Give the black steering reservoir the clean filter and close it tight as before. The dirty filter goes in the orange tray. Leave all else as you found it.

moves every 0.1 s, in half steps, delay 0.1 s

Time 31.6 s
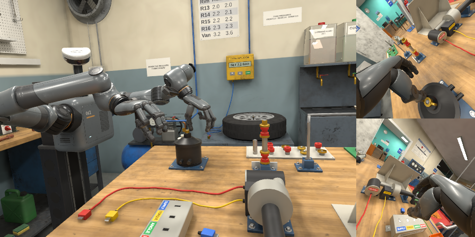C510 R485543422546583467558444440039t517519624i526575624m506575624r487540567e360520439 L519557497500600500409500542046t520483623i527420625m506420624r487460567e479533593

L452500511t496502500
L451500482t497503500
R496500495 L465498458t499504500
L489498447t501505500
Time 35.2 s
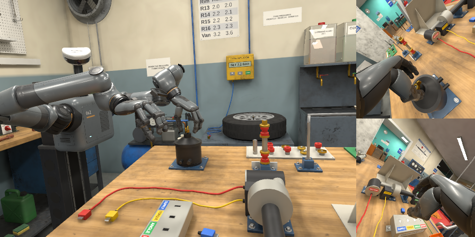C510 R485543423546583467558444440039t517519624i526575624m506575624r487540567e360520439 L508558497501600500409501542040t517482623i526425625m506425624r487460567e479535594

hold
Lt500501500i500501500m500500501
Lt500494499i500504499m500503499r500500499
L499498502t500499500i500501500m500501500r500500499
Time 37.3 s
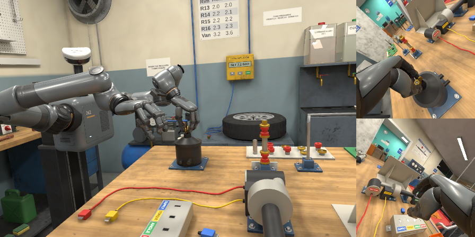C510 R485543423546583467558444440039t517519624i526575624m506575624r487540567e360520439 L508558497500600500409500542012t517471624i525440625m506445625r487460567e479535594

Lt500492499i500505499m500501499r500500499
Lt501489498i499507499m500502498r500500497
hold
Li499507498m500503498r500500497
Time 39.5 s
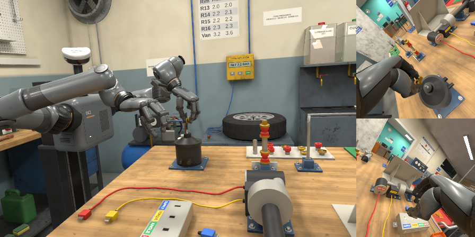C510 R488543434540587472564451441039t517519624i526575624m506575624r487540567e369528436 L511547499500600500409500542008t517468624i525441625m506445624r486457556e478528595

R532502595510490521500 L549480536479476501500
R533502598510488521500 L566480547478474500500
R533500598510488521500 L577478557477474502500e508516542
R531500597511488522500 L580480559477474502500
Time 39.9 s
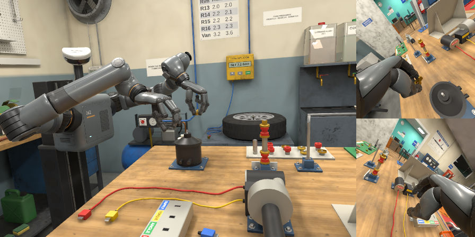C510 R495544455528594482576467443039t517519624i526575624m506575624r487540567e390534437 L524542508501599485403505525008t517468624i525441625m506445624r486457556e480530604

R531502597511488522500 L580480559477472502500
R532504595512488524500 L581478557478472500500
R530506591513488522500 L581480557478474500500
R529510589511490519500 L578480558477474502500
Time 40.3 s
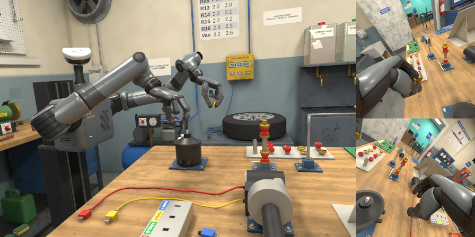C510 R501544477512599493585486448039t517519624i526575624m506575624r487540567e410534444 L542537520504595468400506503008t517468624i525441625m506445624r486457556e481531611

R527518583507492513500 L578478558477472502500
R524526573504494509500 L579478556478472500500
R517528556504496506500 L573480551479476498500i499510497m500502500
R512524538504496505500 L564482546480478499500
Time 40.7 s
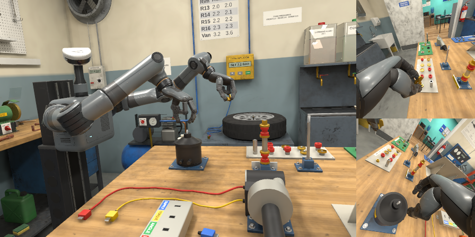C510 R506549494502600498588497453039t517519624i526575624m506575624r487540567e421535452 L560532532511588453402503482008t517468624i525441625m506445624r486457556e480531614

R507514522 L551486537484482501500
R502506510 L536488525489486499500
R499500502500500500500 L521492515494492499500
L508496506498496499500
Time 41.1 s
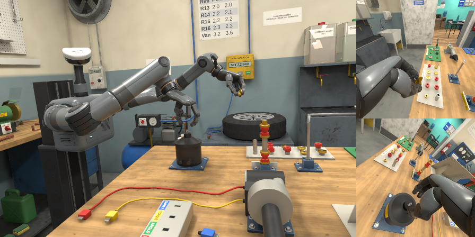C510 R508552498501600499589499454039t517519624i526575624m506575624r487540567e423536454 L571529539517582446405500470008t517468624i525441625m506445625r486457556e480529614

hold
hold
R500514496
R502530492
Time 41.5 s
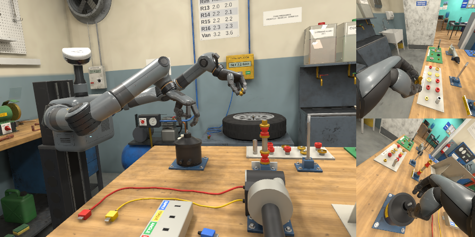C510 R508552498500600499589499454039t517519624i526575624m506575624r487540567e423536453 L571529540518582445405500469008t517468624i525441625m506445625r486457556e480529614

R501540494
R499542497t500503500i500498500m500497500
R500534500t500505500i500496500m500495500e496520495
R499522502t500505500i500496500e498518499 Le501504498
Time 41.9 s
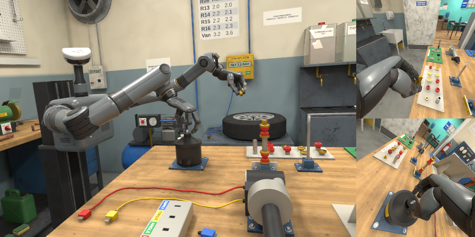C510 R508561497500600499589499454035t517521624i526573624m506572624r487540567e421540452 L571529539518582446405500469008t517468624i525441625m506445625r486457556e480529614

R499510502t500504500i500496500m500495500
Rt500504500i500496500m500495500
Rt500501500i500496500m500495500
Rt500498500i500496500m500495500
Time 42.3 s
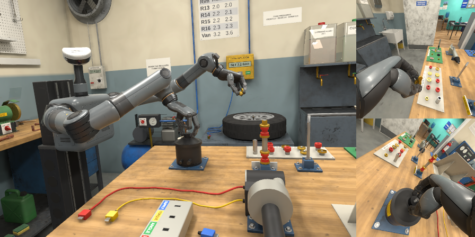C510 R508563497500600499589499454026t517525624i526569624m506567624r487540567e421541452 L571529540518582446405500469008t517468624i525441625m506445625r486457556e480530614

Ri500496500m500495500
Ri500496500m500501500
Ri500496500m500502500
Ri500495500
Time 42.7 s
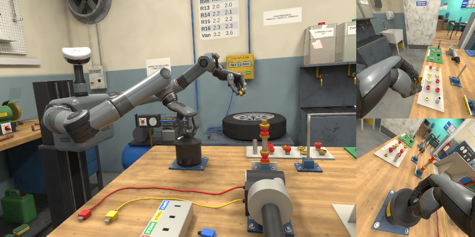C510 R508563497500600499589499454026t517522624i525564625m506564625r487540567e421541452 L571529540518582446405500469008t517468624i525441625m506445625r486457556e480530614

Rt500507499i500498499m500496499
Rt501515497i500495498m500492497r500500497
Rt501516497i500494498m500492498
Rt501515496i499492497m500493497r500500497
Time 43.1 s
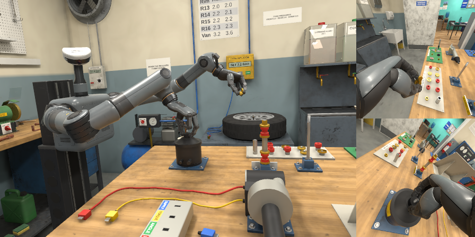C510 R508563497500600499589499454022t517525623i525564624m506563624r487540564e421541452 L571529540518582446405500469008t517468624i525441625m506445625r486457556e480530614

Rt502519495i499490497m500491497r500500497
R500492500t502521494i499489497m500490496r500500497
R500480500i499488497m500489496r500500497
R500464500t502521494r500500497
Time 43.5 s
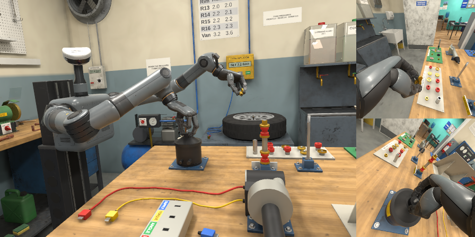C510 R508560497500600499589499454021t517525623i525563625m506562624r487540560e422540452 L571529539518582446405500469008t517468624i525441625m506445625r486457556e480530614

R497450501
R497432501t502523493i499488496m500489495r500501498
R499424493t503526491i499487495m500488494r500501498
R496438464500504500500t503529490i499485495m500486494
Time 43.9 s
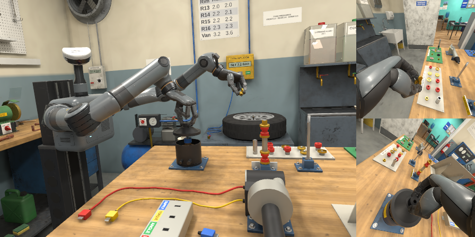C510 R508546496500600499589499454020t517526623i525563625m506562624r487541558e423534454 L571529540518582446405500469008t517468624i525441625m506445625r486457556e480530614

R492460428500508500500t504530489i499485494r500501499
R488480404500510500500
R486496394500512500500m500485493r500501499e456510467
R486516396500512500500
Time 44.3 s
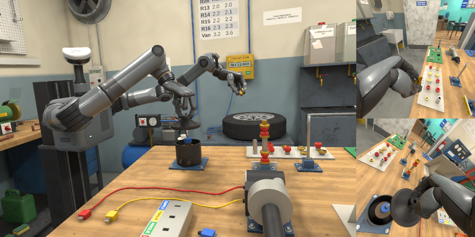C510 R505542475500600500584499446020t517526623i525563624m506562625r486542557e416532448 L571529539518582446405500469008t517468624i525441625m506445625r486457556e480530614

R487536406500512500500
R490564432500508500500
R493590456
R497604479
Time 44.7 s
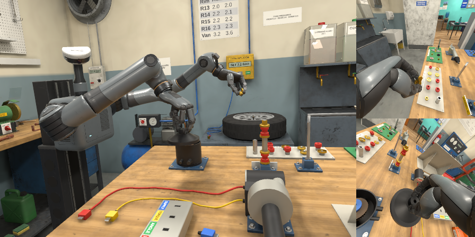C510 R503559461500600500582500443020t517526623i525563624m506562624r486542556e406538442 L571529539518582446405500469008t517468624i525441625m506445625r486457556e481530614

R499604493
R498596499
R497584501 L499500502
R499564502500502500500
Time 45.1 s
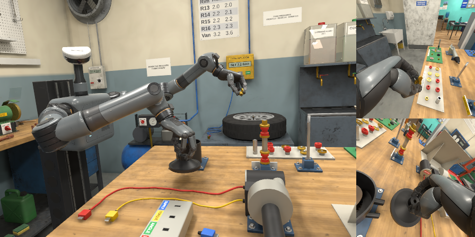C510 R503579461500600500582500443020t517526623i525563624m506562624r486542556e402545440 L571529540518582446405500469008t517468624i525441625m506445625r486457556e481530614

R499544502
R499526502
R500516500t502523493i499488496m500488495
Rt501508499i500496499m500496499
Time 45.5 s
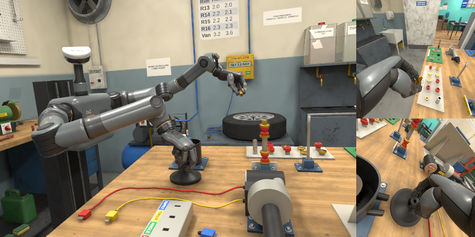C510 R504585461500600500582500442020t517526623i525563624m506562624r486542556e401548440 L571529540518582446405500469008t517468624i525441625m506445625r486457556e480530614

Rt500499500i500501500m500501500
Ri500501500
Rt500499500i500502500m500502500
Rt500499500i500502500m500502500
Rt500496500i501506500m500508500r500499502
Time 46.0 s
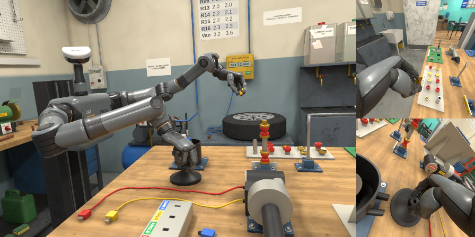C510 R504585461500600500582500442026t517523624i525566625m506565625r486542556e401548440 L571529540518582446405500469008t517468624i525441625m506445625r486457556e480530614

Rt500492500i501509500m500511500r500499505
Rt500495500m500509500r500499505
Rt500498500m500504500r500499506
Rt500501500r500499505
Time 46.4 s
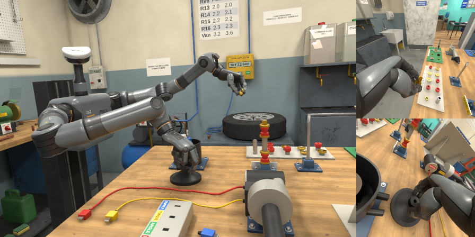C510 R504585461500600500582500442041t517517624i526574625m506575625r487541562e401548440 L571529540518582446405500469008t517468624i525441625m506445625r486457556e480530614

R500498500r500499504
R500486500r500500503e500506500 Lt501489497
R500472500e503496499
R499458502e504486500
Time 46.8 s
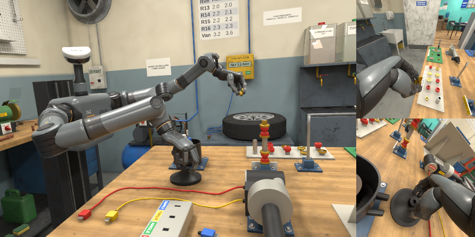C510 R504583461500600500582500442040t517518624i526575625m506575625r487540566e402548440 L571529540518582446405500469008t516468623i525441625m506445625r486457556e480530614

R500440500
R500420500
R499406502
R501396503
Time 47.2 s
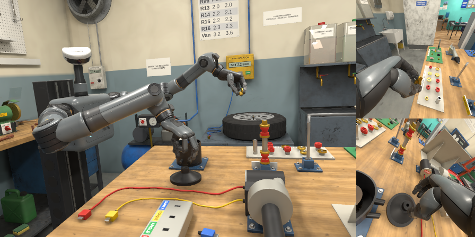C510 R504568461500600500581500442040t517518624i526575625m506575625r487540567e404542441 L571529540518582446405500469008t516468623i525441625m506445625r486457556e480530614

R501400512500498500500
R506430550500494500500
R511464589500490500500
R514488608500488500500e550500530
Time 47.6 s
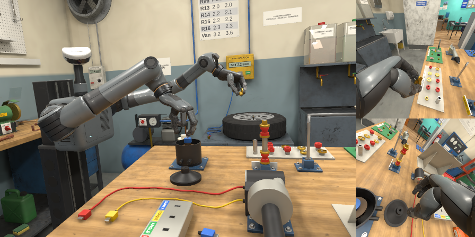C510 R504550468500600500583500444040t517518624i526575625m506575625r487540567e411535445 L571529539518582446405500469008t516468623i525441625m506445625r486457556e480530614

R514496608500488500500e551502533 Lt503489497i499510496m500502499
R513502598500490500500e546500533
R510504586500490500500e542500533
R506512559
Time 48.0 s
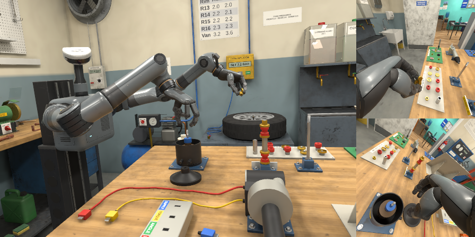C510 R508550493500600499588500453040t517518624i526575625m506575625r487540567e421535452 L571529540518582446405500469008t517468624i525441625m506445624r486457556e480530614

R502518530
R501512512
hold
hold
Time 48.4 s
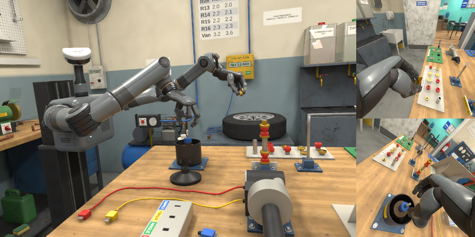C510 R508552497500600499588500453040t517518624i526575625m506575625r487540567e423536454 L571529540518582446405500469008t517468624i525441625m506445624r486457556e480530614

hold
R500514500t500501500
R500530500
R498542499
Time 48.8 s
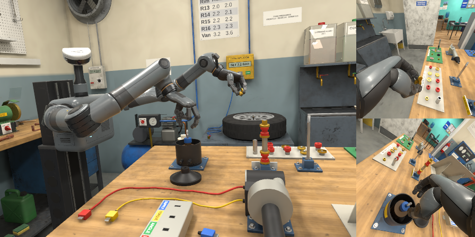C510 R508555497500600499588500453040t517519624i526575625m506575625r487540567e423538453 L571529540518582446405500469008t517468624i525441625m506445624r486457556e480530614

R498550499
R500546500
R500538500t500503500i500497500m500497500
R500528500t500505500i500495500m500495500
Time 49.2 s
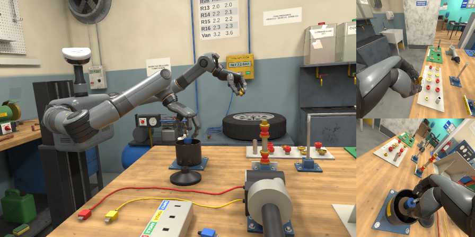C510 R508565497500600499588500453038t517519624i526574625m506575625r487540567e421542452 L571529540518582446405500469008t517468624i525441625m506445624r486457556e480530614

R498520499t500505500m500495500
R498510499t500505500i500495500m500495500
Rt500504500i500495500m500495500
Rt500504500i500495500m500495500
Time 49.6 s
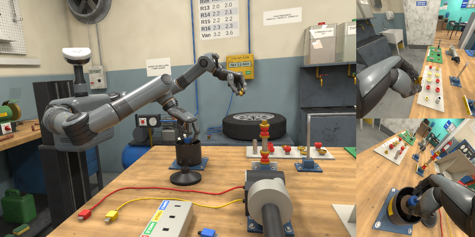C510 R508568497500600500588500453026t517525624i525568625m506568625r487540567e421543451 L571529540518582446405500469008t517468624i525441625m506445624r486457556e480530614

Rt500499500i500495500m500494500
Ri500499500m500494500
Rt500503499i500498499m500499499
Rt501511498i500497499m500499499r500500499
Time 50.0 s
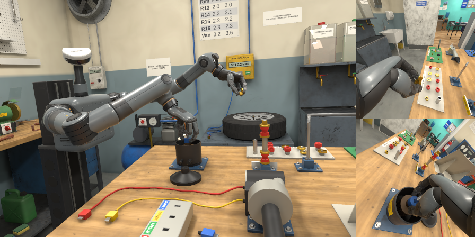C510 R508568497500600500588500453024t517523624i525565625m506563625r487540567e421543451 L571529540518582446405500469008t517468624i525441625m506445624r486457556e480530614

Rt501515497i500494499m500498498r500500497
Rm500496498
Ri499493498m500495498r500500497
R500498500r500500497
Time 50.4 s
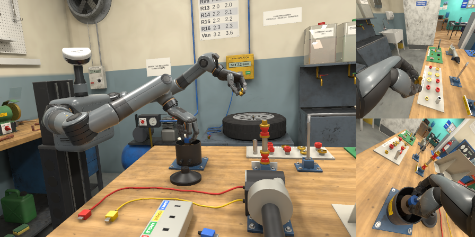C510 R508568497500600500588500453022t517527624i525566625m506564624r487541564e421543451 L571529540518582446405500469008t517468624i525441625m506445624r486457556e480530614

R500492500t501512497r500500497
R500482500t501513497m500494498r500500497
R500466500i499493498r500500497
R500450500
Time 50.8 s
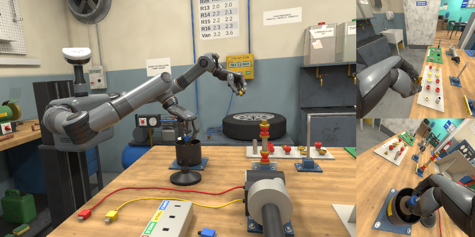C510 R508564497500600499588500453022t516526624i525565625m506564624r487541560e421541452 L571529540518582446405500469008t517468624i525441625m506445624r486457556e480530614

R496434498t502514496r500501497e510476507
R488428492e504476505
R464446473500504500500
R440466451500506500500i499492498r500501499
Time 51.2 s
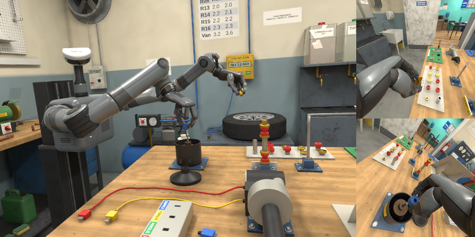C510 R503550493500600500587500452021t517527623i525566625m506564624r487542557e420536451 L572529540518582446405500469008t517468624i525441625m506445624r486457556e480531614

R422482438500508500500
R415498434500510500500t502516496i499491497m500493497
R418518436500510500500r500501500
R428538443499510502500
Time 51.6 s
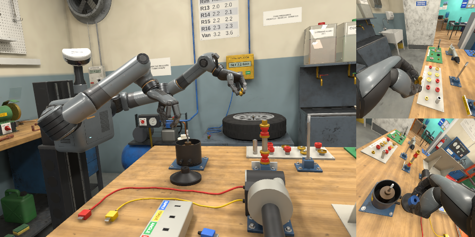C510 R487550481501600500584499446021t517527623i525565624m506564624r486543556e402536440 L571529539518582446405500469008t517468624i525441625m506445624r486457556e480530613

R445566458i499491498
R464590473
R482604486
R494606495
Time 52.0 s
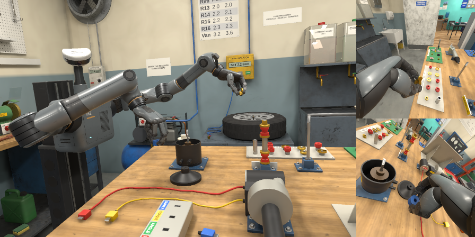C510 R478572474500600499583499444021t517527623i525565625m506564624r486543557e387539436 L571529539518582446405500469008t517468624i525441625m506445624r486457556e480530613

R500598500
R499584502500502500500e492534498
R499564502
R500544500
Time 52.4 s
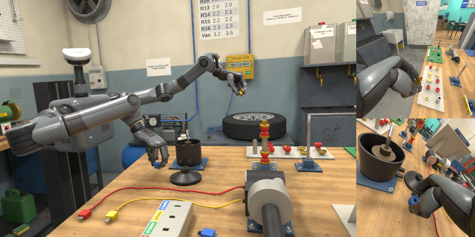C510 R478588474500600499583500444021t517527623i525565625m506564624r486543557e385546436 L571529540518582446405500469008t517468624i525441625m506445624r486457556e480530614

R500528500
R499518502t501512497i499493498m500495498
Rt500504499i500498499m500498499
Rt500499500i500501500m500501500
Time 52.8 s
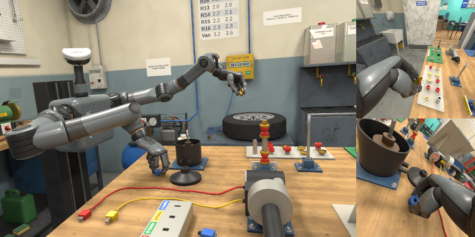C510 R478592474500600499583500444022t517526623i525566625m506564624r486543557e384547436 L571529540518582446405500469008t517468624i525441625m506445624r486457556e480530614

Rt500499500i500501500m500501500
Rt500499500i500502500m500502500
Rt500498500i500502500m500502500
Rt500494500i501507500m500507500r500499502 Lt503489497
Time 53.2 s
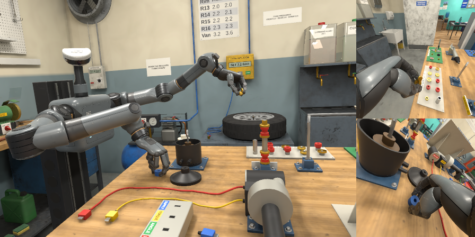C510 R478592474500600499583500444027t517524623i525568625m506567624r486543557e384547436 L571529540518582446405500469008t517468624i525441625m506445624r486457556e480530614

Rt500493500i501507500m500509500r500499505
Rt500496500m500507500r500499505
Rr500499505
Rr500499505
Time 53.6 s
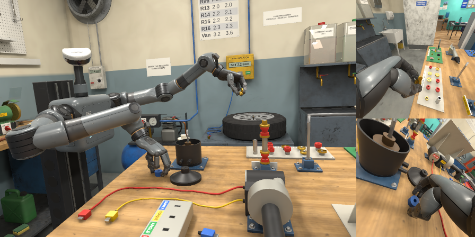C510 R478592474500600499583500444039t516519623i526575625m506575624r487542562e384547436 L571529540518582446405500469008t517468624i525441625m506445624r486457556e480530614

R500498500t500502500i500499500r500499505
R500488500t501506500i500497500m500498500r500499502
R500474500t500501500i500498500r500499501
R498460499t500504500i500498500m500498500
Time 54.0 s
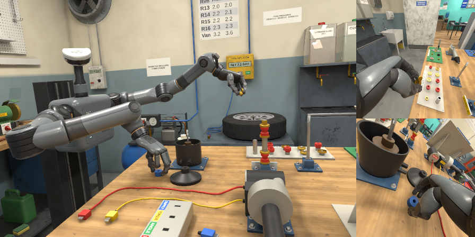C510 R478589474500600499583499444034t517522624i526573625m506574624r487540566e385546436 L571529540518582446405500469008t517468624i525441625m506445624r486457556e480530614

R498446499t500498500i500501500r500500501
R500426500i500501500
R502410501
R500400500
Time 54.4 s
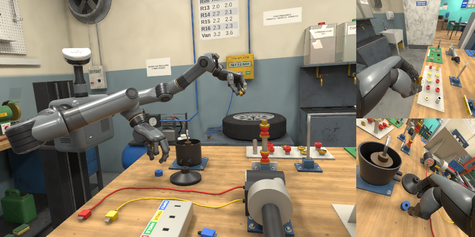C510 R478570474500600499583499444036t517521624i526574625m506573624r487540567e386541436 L571529540518582446405500469008t517468624i525441625m506445624r486457556e480530614

R501398503
R512402508500498500500
R526416520i500499500
R550448539500494500500
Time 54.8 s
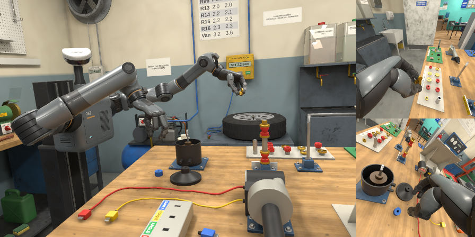C510 R482551477500600500583499445036t517520624i526573625m506573624r487540567e394535438 L571529539518582446405500469008t517468624i525441625m506445624r486457556e480530614

R574480558500490500500
R584496565500490500500
R584500565500492500500
R576504559500492500500
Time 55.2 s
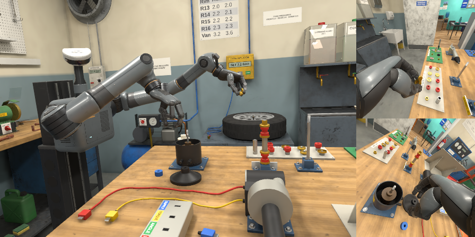C510 R498549489499600500587500450036t517520624i526573625m506573624r487540567e414535447 L572529540518582446405500469008t517468624i525441625m506445624r486457556e480530614

R562508550499492497500e556504540
R542514533e536510527
R522520518501498498500e516510513
R508514506e506510505
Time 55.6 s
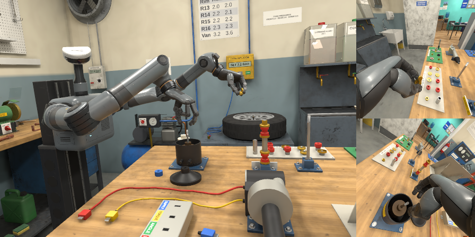C510 R508552497500600499589500453036t517520624i526573625m506573624r487540567e423536453 L571529540518582446405500469008t517468624i525441625m506445624r486457556e480530614

hold
hold
R500498500
R500504500t500501500
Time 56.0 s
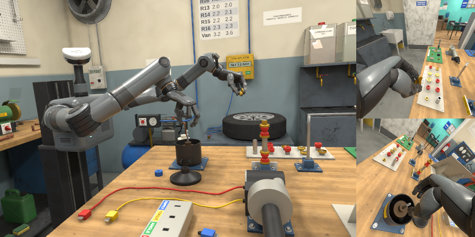C510 R508552497500600499589500454036t517520624i526573625m506573624r487540567e423536454 L571529540518582446405500469008t517468624i525441625m506445624r486457556e480530614

R500518500
R500534500
R499550497
R499558497
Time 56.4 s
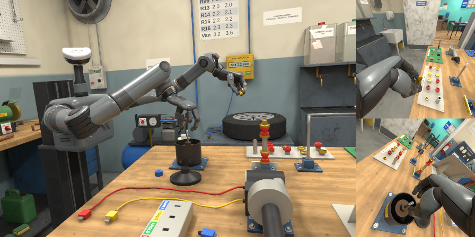C510 R508559497500600499589500454035t517521624i526573625m506573624r487540567e422539452 L571529540518582446405500469008t517468624i525441625m506445624r486457556e480530614

R498558499
R499550502t500502500i500497500m500497500
R499538502t500505500i499495500m500495500 Lt501489498
R499526502i499495500
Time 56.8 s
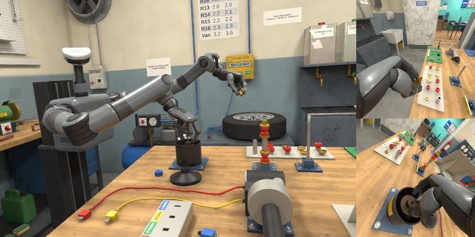C510 R508570497500600499589500454030t517523624i526570625m506570624r487540567e420544451 L571529540518582446405500469008t517468624i525441625m506445624r486457556e480530614

Rt500504500i499494500m500495500
R498502499t500504500i499494500m500495500
Rt500504500i499494500m500495500
Rt500499500i499494500m500495500
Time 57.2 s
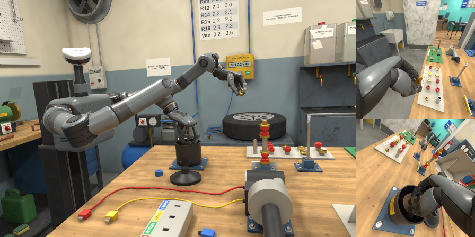C510 R508572497500600499589500454020t517527624i525563625m506564625r487540567e420545451 L571529540518582446405500469008t516469624i525442625m506445624r486457556e480530614

Ri500499500m500495500
Rt500505499i500497499m500499499
R500500500t501515497i500495498m500498498r500500498
Rt501518496i499493498m500497498r500500497
